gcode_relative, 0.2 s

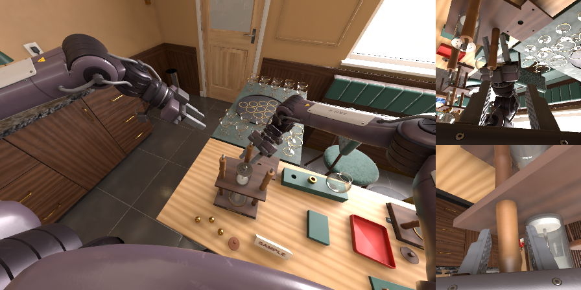R 498 -31 243, -46 54 -70, -76 -65 0, 40. L 479 142 442, 24 -66 -71, 94 34 0, 40. Base. Head 11 49. Camera 133 17 745, 64 13 -76, 19 -98 0

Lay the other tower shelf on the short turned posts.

T1 G91 G1 X0.3 Y-0.2 Z0.7
T2 G91 G1 X0.0 Y0.6 Z-0.1 A-0.1 B0.0 C-0.2 S40.1
